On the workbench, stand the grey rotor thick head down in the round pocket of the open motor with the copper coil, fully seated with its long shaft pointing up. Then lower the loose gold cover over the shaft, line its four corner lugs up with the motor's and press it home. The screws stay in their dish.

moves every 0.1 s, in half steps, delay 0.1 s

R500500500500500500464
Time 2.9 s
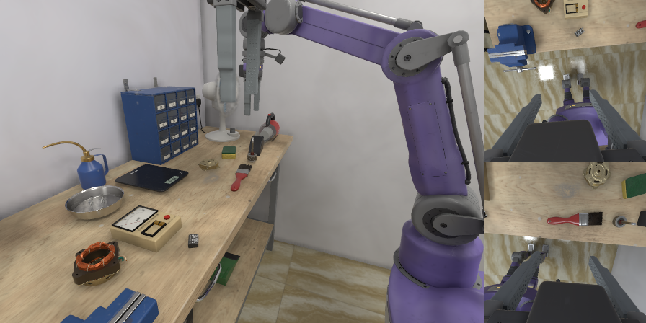C522 R510535444500600500536500593080e588494381 L501509334500600500536500593080e575488282

R502508508502502504500 L495500489500498500500
R504520522506506509500 L488500475500496500500
R506534538511512515500 L482500463500494500500
R509544550515518520500 L479500456500494500500
R511550558517520524500 L477500455500494500500
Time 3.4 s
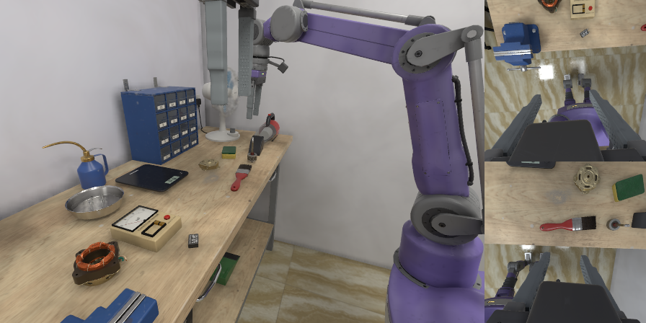C522 R511540449494600505540498592050e591492378 L499509330500600500533500594080e575488282

R510552560517518524500 L477500455500492500500
R509552562517520524500 L479500456499492502500
R510552563517520524500 L481500460499494502500
R511552561517520524500 L487500474
R511552561519520522500 L494500488
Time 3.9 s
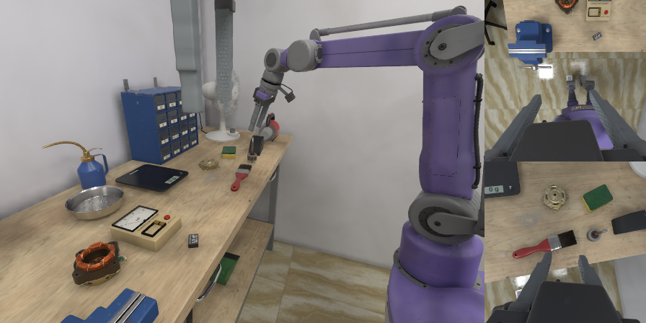C522 R514554466474594524558495582044e599490373 L493509318500600500527500596080e576488282

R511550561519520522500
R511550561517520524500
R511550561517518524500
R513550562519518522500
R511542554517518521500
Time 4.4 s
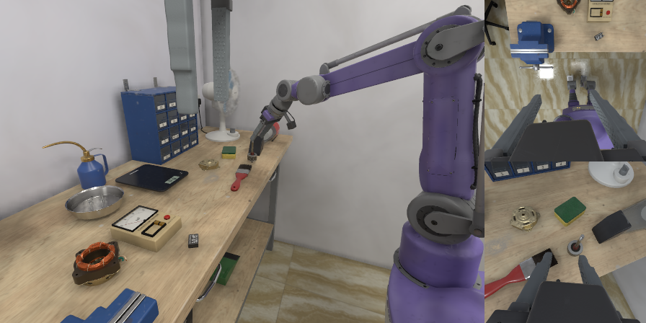C522 R518568483461580545573497569044e600489373 L492509316500600500527500596080e576488282

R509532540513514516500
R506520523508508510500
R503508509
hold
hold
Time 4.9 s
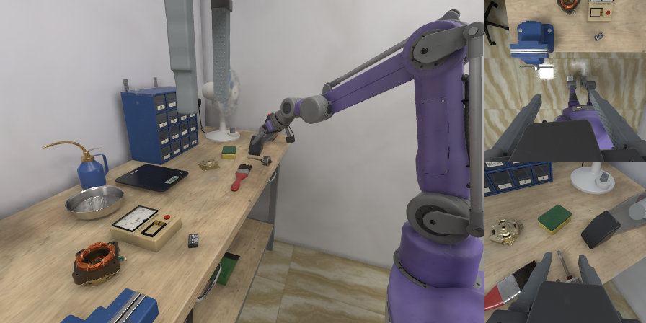C522 R520576492456569557580500560044e597491377 L492509316500600500527500596080e576488282

R498500499498500496490
R496502499497500483500
R490504500493500468500
R486508500488502450500
R484508501485502437500
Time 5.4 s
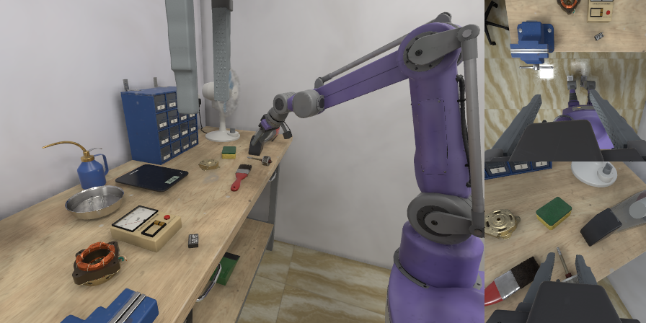C522 R519577492469578554579489561034e596491379 L492509316500600500527500596080e576488282

R484508501484502431500
R486512500483502433500
R484518499483502433500
R484524499480502433500
R486526500481502439500
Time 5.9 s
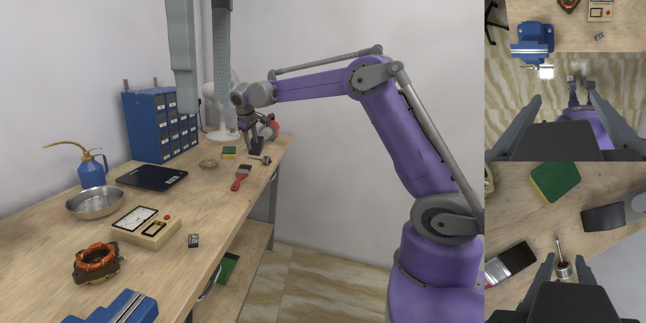C522 R514580492525588540561454565034e576505395 L492509316500600500527500596080e576488282

R487528501482502444500
R489526498486502454500
R492518497490502469500
R496512499494502481500
R494510501494500484500
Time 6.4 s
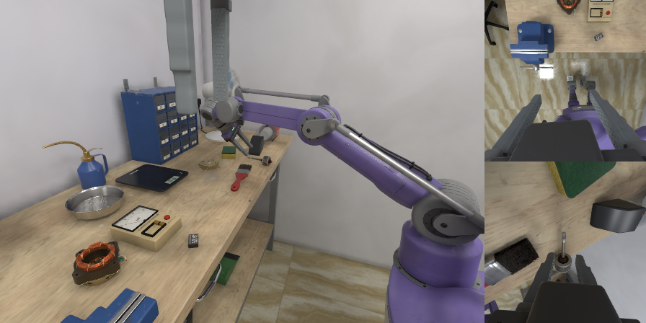C522 R511586492560575527540442571034e555536409 L492510316500600500527500596080e576488282

R497510501496500485500
R501508498 L499500502
hold
hold
hold
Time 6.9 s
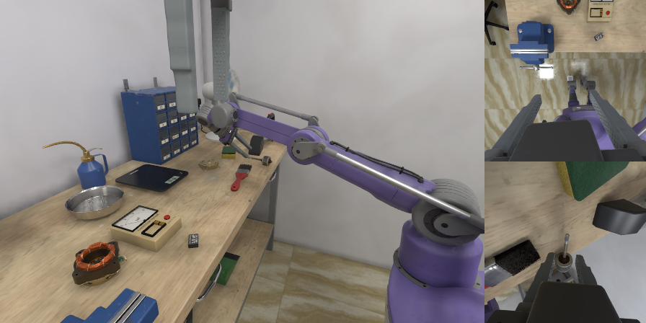C522 R511588492567570525535441573034e550552412 L492509316500600500527500596080e576488282

hold
R501502503498500499486
R511510505
R526522508500502500500
R533528508
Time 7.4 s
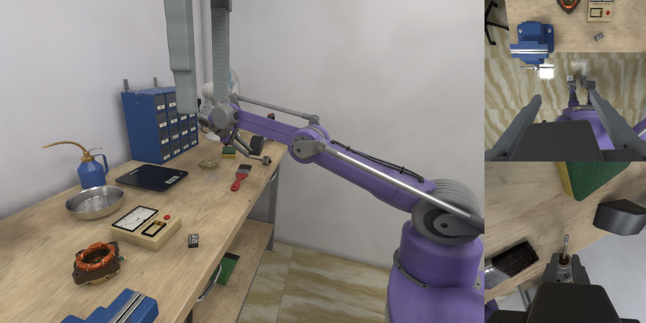C522 R513590493567570524535441573020e551551413 L492509316500600500527500596080e576488282

R532528507500502500500
R524524507
R520520506
R517518507
R514514505
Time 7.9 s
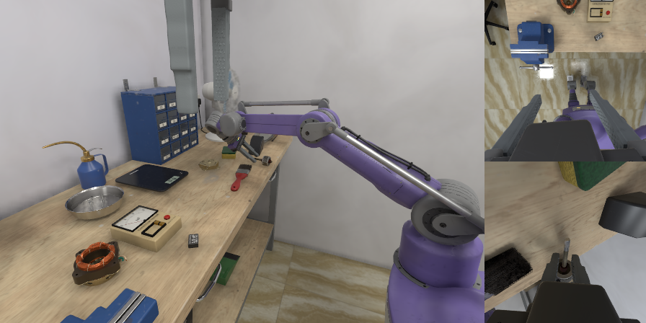C522 R519596494567570524536441572020e555539412 L492509316500600500527500596080e576488282

R508510503
hold
R502502501500500500480
hold
hold
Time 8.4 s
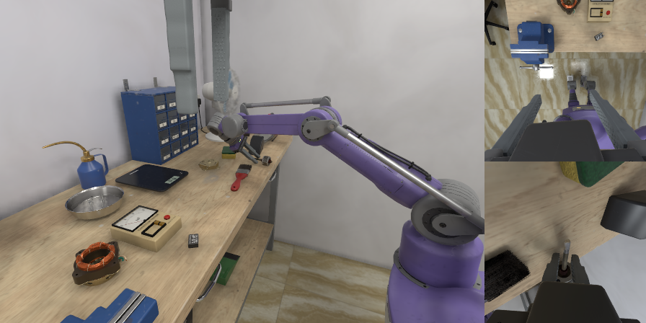C522 R521598495567570524536441572011e556538412 L492509316500600500527500596080e576488282

hold
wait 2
R500480500
R498458499499500502500
R496446492498498506500
R490442483495492514500
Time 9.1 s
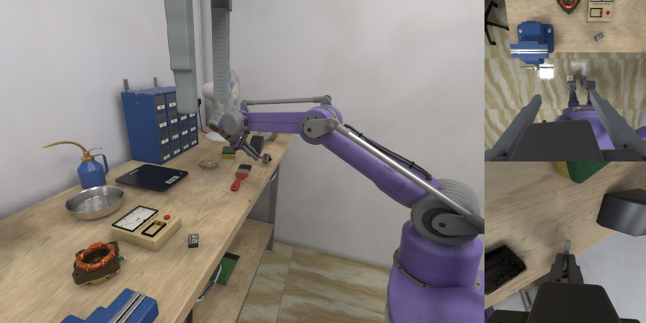C522 R521594495567571523536442573007e557536411 L492509317500600500527500596080e576488282

R477446467488486528500
R467452453482482541500
R463458445478478546500
R459460440479476549500
R453462431482476548500
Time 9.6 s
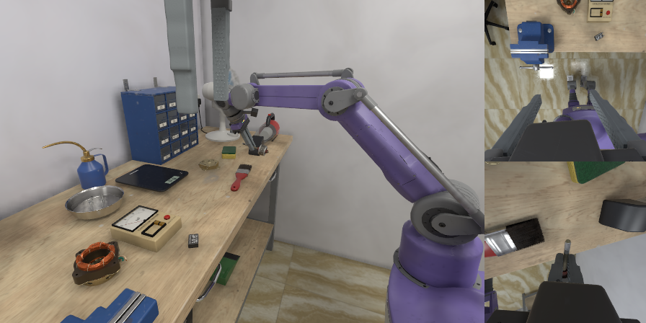C522 R514580485539589521540463584007e567516402 L492509316500600500527500596080e576488283

R446466419483478546500
R445478411487480540500
R444488408493484532500
R445492407495486528500
R445492407495486528500
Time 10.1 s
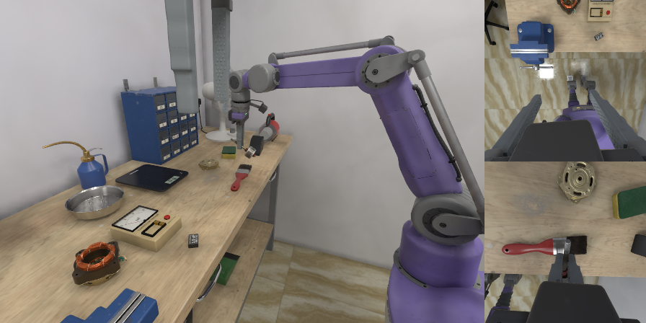C522 R500573464497599513532488594007e580500388 L492509316500600500527500596080e576488282

R445492407495486528500
R445492407496486527500
R445490407496486527500
R445490407495486528500
R447490408495488528500
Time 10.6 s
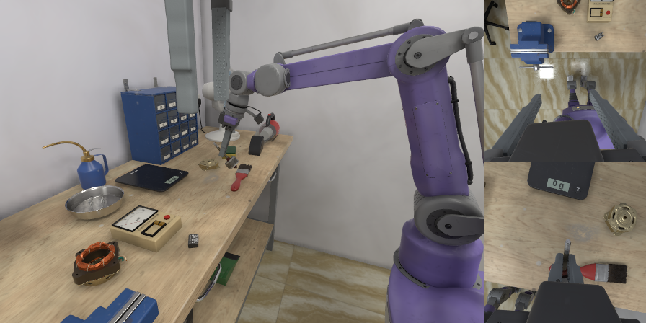C522 R484571438470595508521498598007e589493377 L492509316500600500527500596080e576488282

R447492408496488527500
R447494408497488522500
R450498407498490520500
R450500407501492520500
R450502407502492518500
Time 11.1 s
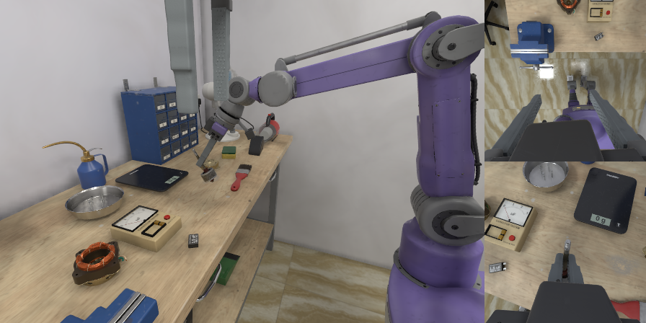C522 R469570413447585502510504599007e594491371 L492509316500600500527500596080e576488282

R450502407502494518500
R450502410500494517500
R450500410500492517500
R451500408502492518500
R451500408502494518500
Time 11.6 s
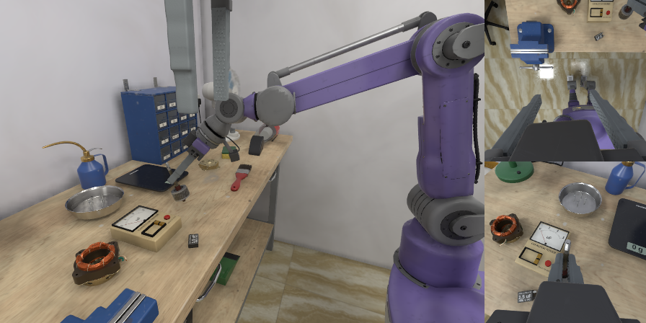C522 R456570390435576500504504600007e592491368 L492509316500600500527500596080e576488282

R451502408500494517500
R451502408500492517500
R451500408502492518500
R451500408502492518500
R455500411500494517500
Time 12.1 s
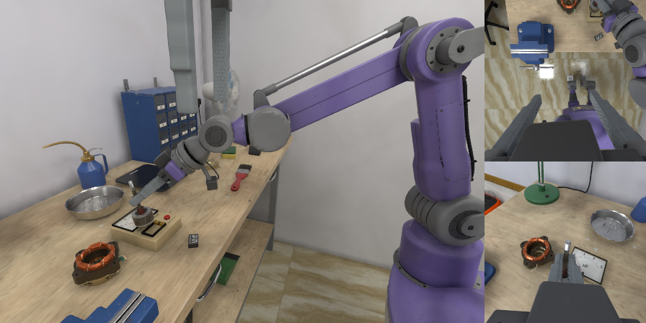C522 R440571362422562496496501600007e584493366 L492509316500600500527500596080e576488282

R463500426500494514500
R473500447500496510500
R487500474501498506500
hold
R500498500
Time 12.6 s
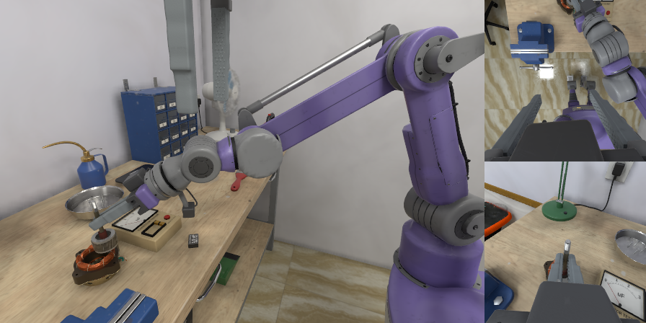C522 R431571345415553493492500600007e577497362 L492509316500600500527500596080e576488282

hold
hold
hold
R483500500
R467502499
R470516498
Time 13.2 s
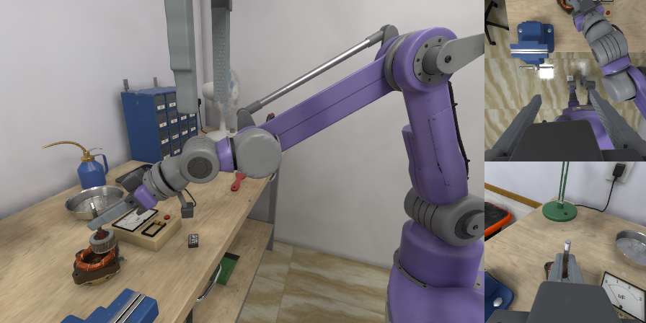C522 R429571345415553493492500600007e575497362 L492509316500600500527500596080e576488282

R482530498
R494530498
R500524500
R502518501
R500516500
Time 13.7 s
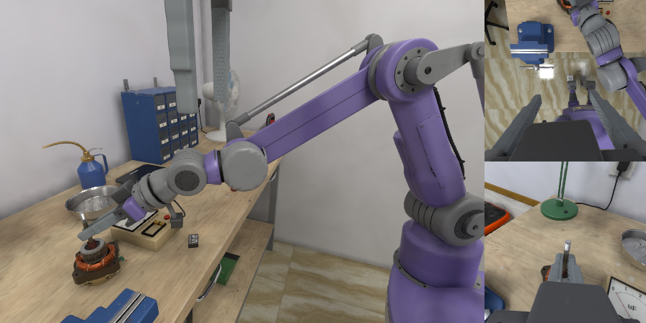C522 R424578345415553493492500600007e569501361 L492509316500600500527500596080e576488282

hold
hold
hold
hold
R500508500
R500516500
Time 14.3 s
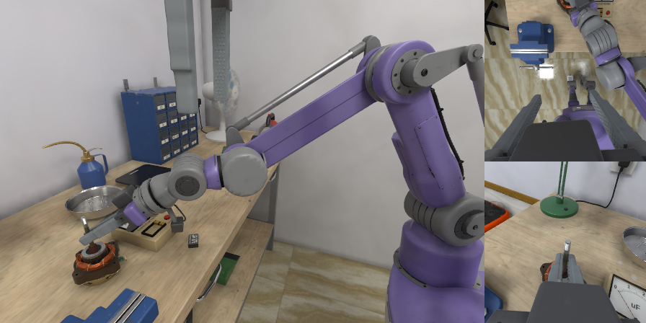C522 R424580345415553493492500600007e568502361 L492509316500600500527500596080e576488282

R500516500
R501512498
R500510500
R500510500
R500506500
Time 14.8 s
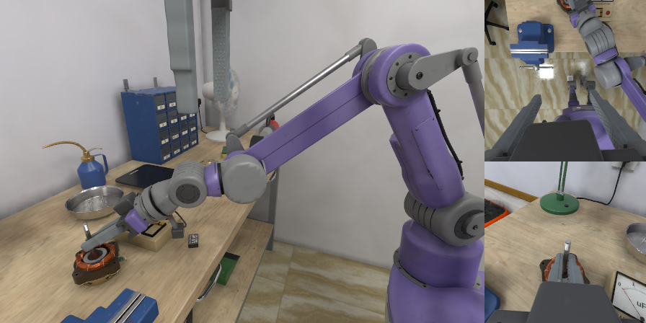C522 R424584345415553493492500600007e567503361 L492509316500600500527500596080e576488282

hold
hold
R500504500498500499535
hold
hold
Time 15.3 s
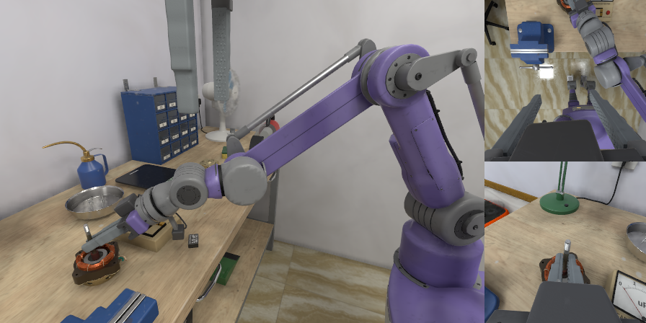C522 R424584345415552493492500600007e566503361 L492509316500600500527500596080e576488282

R498502499
hold
hold
R503486499
R504464501
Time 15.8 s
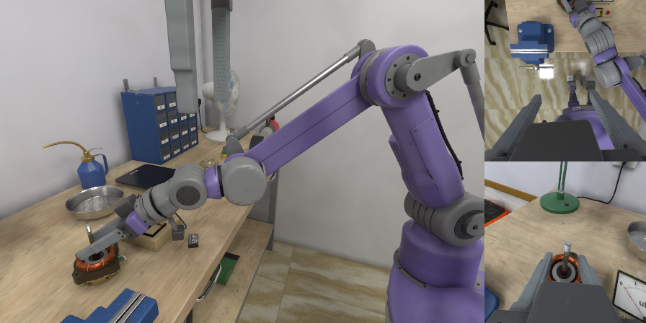C522 R424585345415553493492500600042e566503361 L492509316500600500527500596080e576488282

R506440502
R508422503
R514430522502500494500
R524454557501502484500
R529480585502502480500
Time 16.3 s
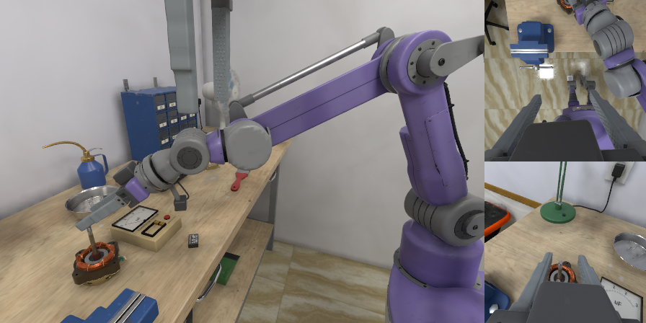C522 R427568348417556493492500600042e574498362 L492509316500600500527500596080e576488282

R530500601500502478500
R531510604502502480500
R531514604502502482500
R531514604501502484500
R530516605500502486500
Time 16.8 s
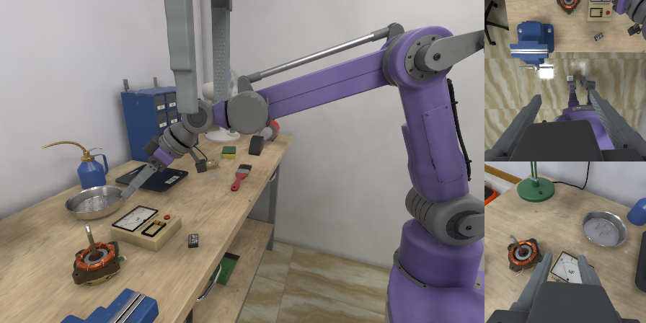C522 R435568373428570495494500600042e579496368 L492509316500600500527500596080e576488282

R528516604502502487500
R528516604502500487500
R529516602502500487500
R529516602502502487500
R531516604502502487500
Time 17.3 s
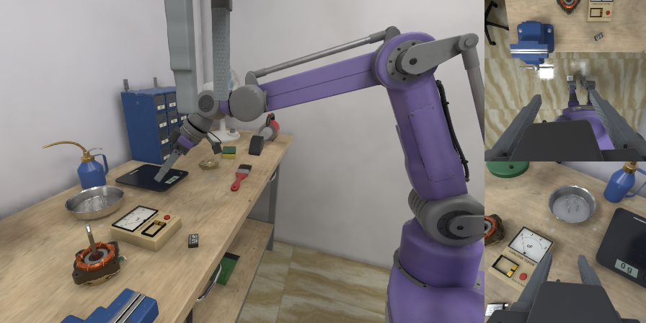C522 R445573404439579496494500600042e579497374 L492509316500600500527500596080e576488282

R531516604501502488500
R528518604501502488500
R529516602500502486500
R531516604500502486500
R531516604502502487500
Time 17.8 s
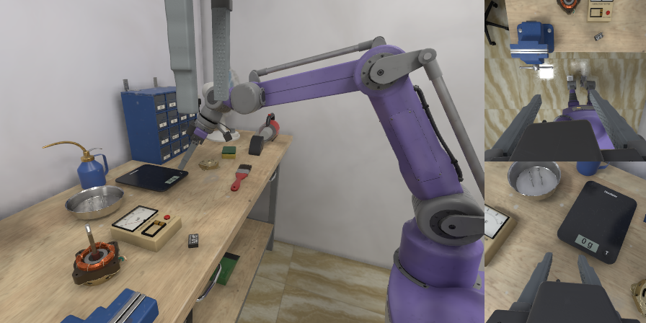C522 R453577430448585497496501600042e574501383 L492509316500600500527500596080e576488282

R529516602502500487500
R529516602502500487500
R531516604502502487500
R531516604502502487500
R529516602502502487500
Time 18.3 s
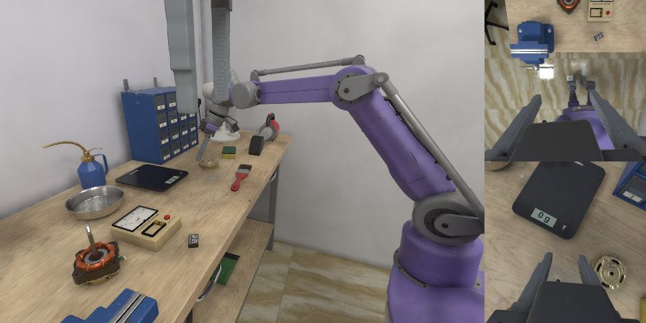C522 R463582461460592498497501600042e568510396 L492509316500600500527500596080e576488282

R529516602502502487500
R526514593502502489500
R521510572501500491500
R514506546
hold
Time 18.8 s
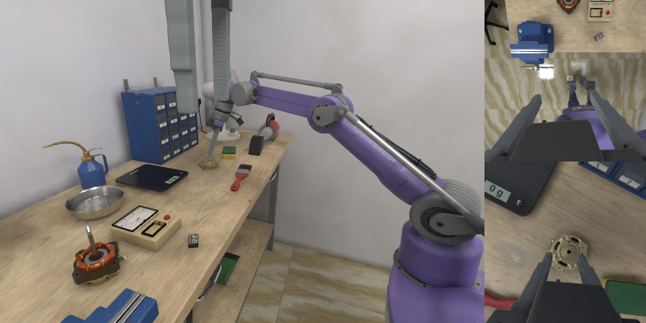C522 R470585485470595499498500600042e562529412 L492509316500600500527500596080e576488282

R501500503
hold
hold
R496516499
R489532498
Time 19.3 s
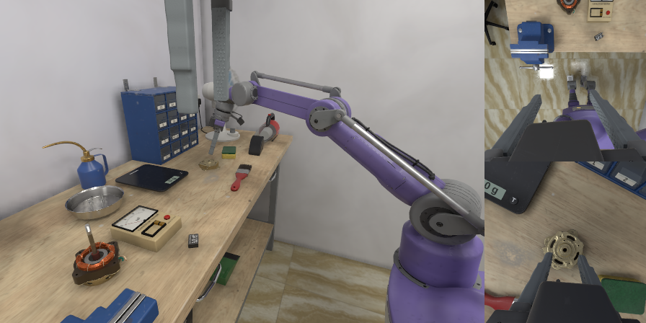C522 R470586486470595499498500600042e562531413 L492509316500600500527500596080e576488282

R487534498
R490530500
R493524500
R494520498
R496516499
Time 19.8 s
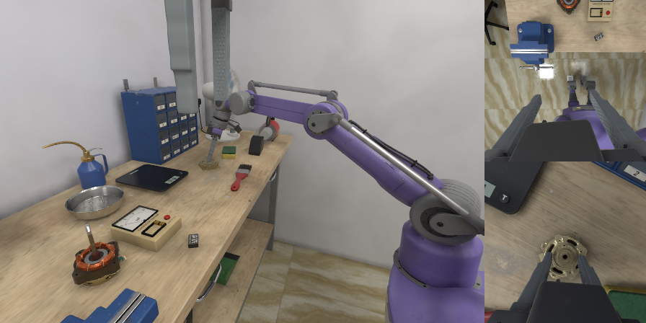C522 R468594486470595499498500600042e560534414 L492509316500600500527500596080e576488282

R496514499
R497508501
hold
hold
R500502500500500500460
R500502500500500500460
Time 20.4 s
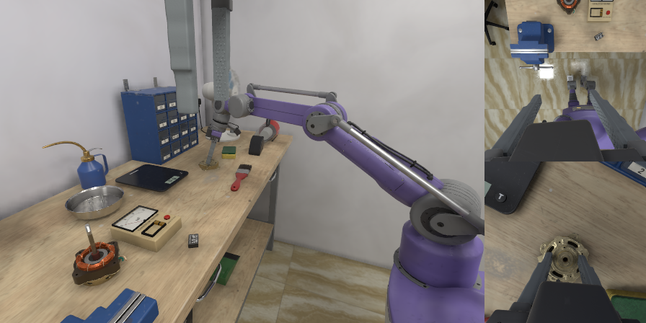C522 R467596486470595499498500600042e560535414 L492509316500600500527500596080e576488282

R500502500500500500462
hold
hold
hold
R497484498
R497466491
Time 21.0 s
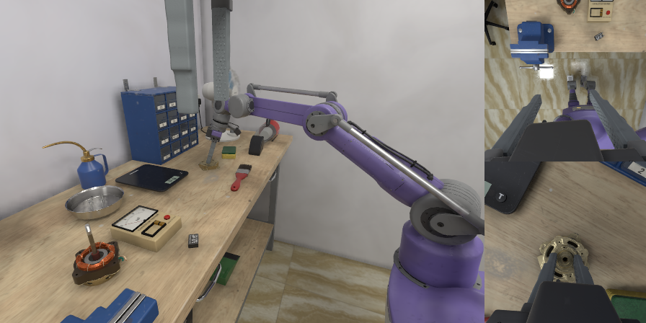C522 R467596486470595499498500600027e560534414 L492509316500600500527500596080e576488282

R493454468
R485448444
R481450426
R478456415
R477466409499498502500
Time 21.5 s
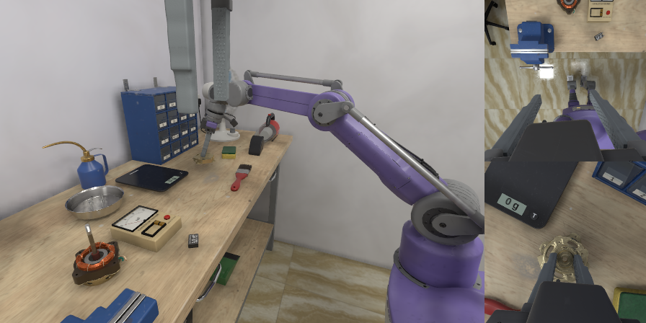C522 R464585475470595499498500600027e561526407 L492509316500600500527500596080e576488282

R475474405499498504500
R475478403499498504500
R475482403499498504500
R474482404
R475482403498500503500
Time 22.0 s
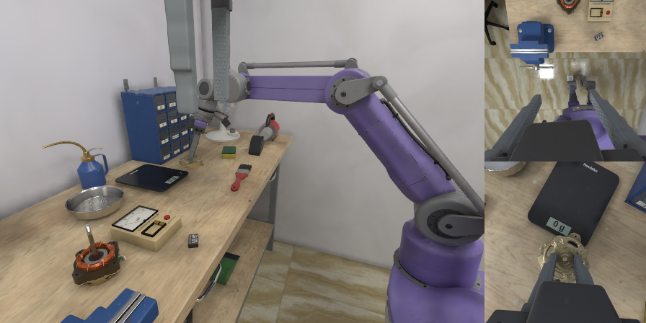C522 R456577446467594499496500600027e564512393 L492509316500600500527500596080e576488282

R475482403498498506500
R475482403
R475482403499498504500
R474482404
R474482404499500504500
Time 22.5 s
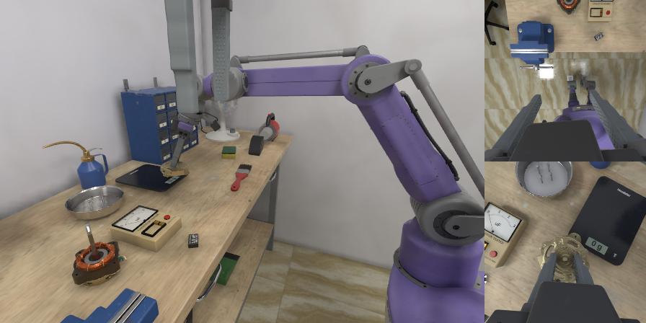C522 R449572422463593498495500600027e567506382 L492509316500600500527500596080e576488282

R474482404499500504500
R475482403499498504500
R475482403499498504500
R475482403498498506500
R475482403
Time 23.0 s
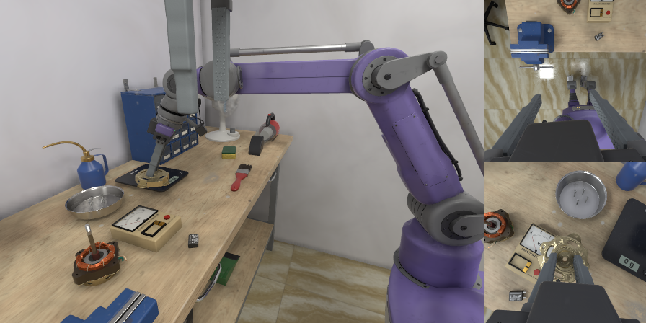C522 R441567393459591498494500600027e568503374 L492509316500600500527500596080e576488282

R475482403499500504500
R472484403499498504500
R473486401499498504500
R475490403498498506500
R475494403498498506500
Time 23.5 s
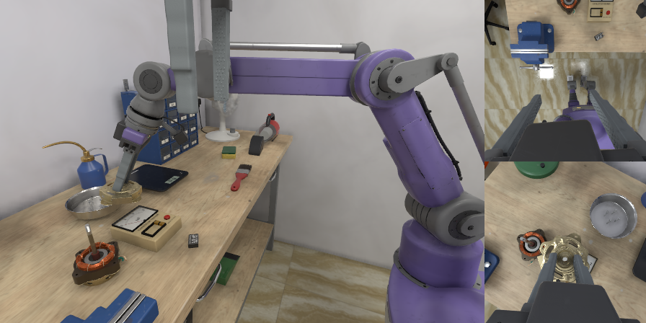C522 R433563366456590497493500600027e565504367 L492509316500600500527500596080e576488282

R474498407499500504500
R478500422499500504500
R485502444499498504500
R493500471
hold
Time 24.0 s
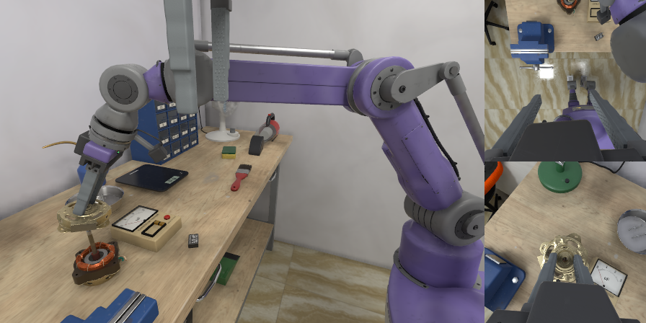C522 R427563345452588496492500600027e560508360 L492509316500600500527500596080e576488282

hold
hold
hold
R502518501
R503534502
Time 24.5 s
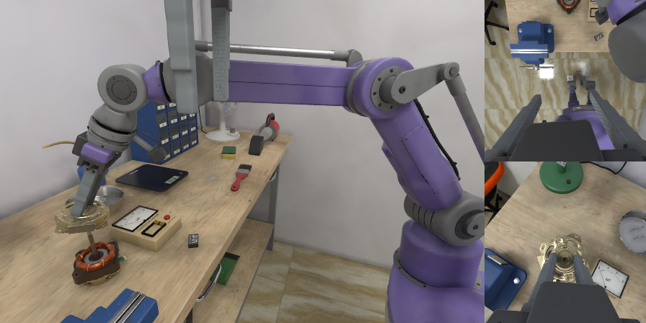C522 R427563345452588496492500600027e560508359 L492509316500600500527500596080e576488282

R503534502
R503526499
R500516500
R496508499
R493504500
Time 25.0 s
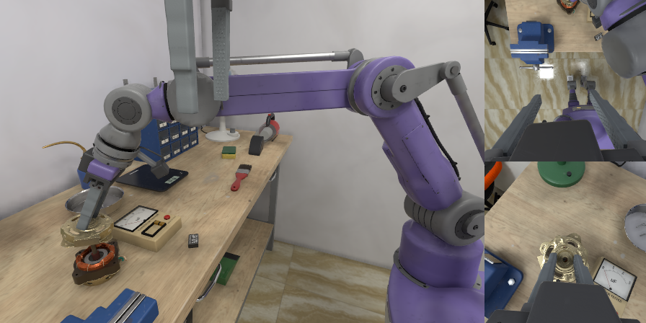C522 R427570345452588496492500600027e561508360 L492509316500600500527500596080e576488282

R491504499
R488504499
R488506499
hold
hold
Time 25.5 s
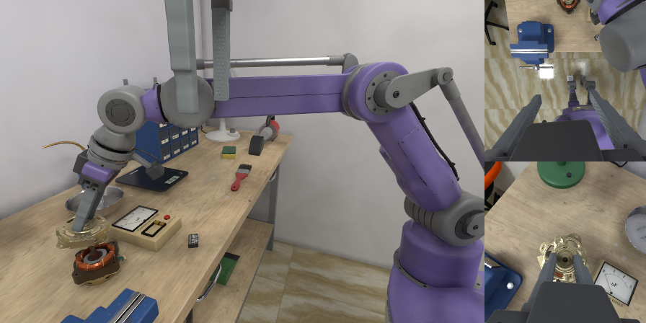C522 R425571345452588496492500600027e558510359 L492509316500600500527500596080e576488282

hold
R500502500502500494500
R502504501503500485500
R504506501501500477500
R506512502502500472500
R504532501502500480500
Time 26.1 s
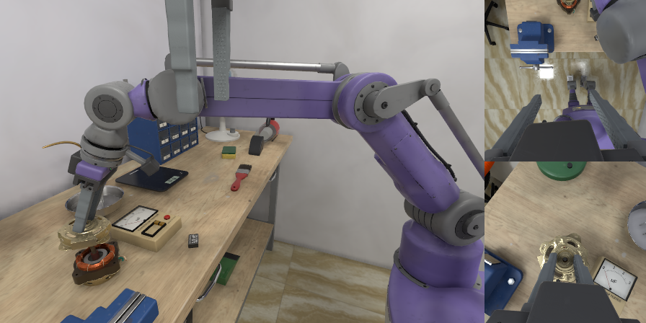C522 R426571345459591497492500600027e553515358 L492509316500600500527500596080e576488282

R503550499
R503552499
R502544501
R500534500
R500528500
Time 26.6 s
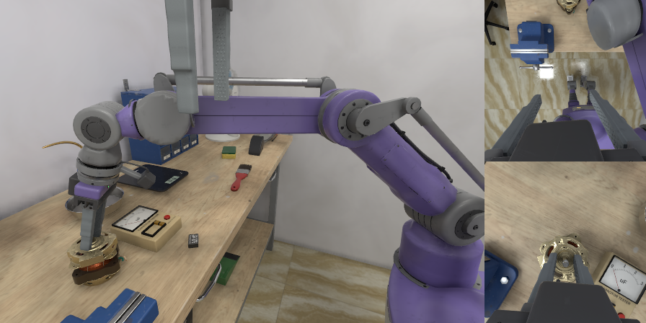C522 R426583345470595498492500600027e548520358 L492509316500600500527500596080e576488282

R500522500
R497518501
R496524499
R496530499
R496530499
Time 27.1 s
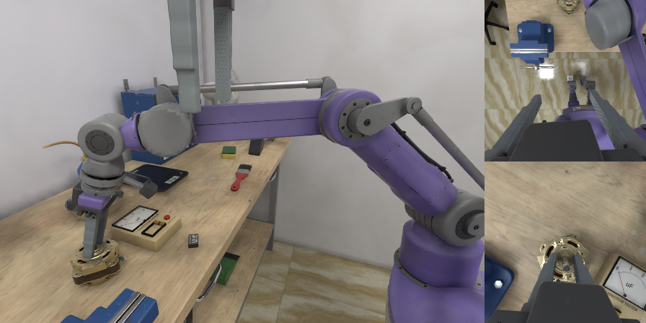C522 R426587345469595498492500600027e548520358 L492509316500600500527500596080e576487282

hold
hold
R497518501
R497506501
R500498500
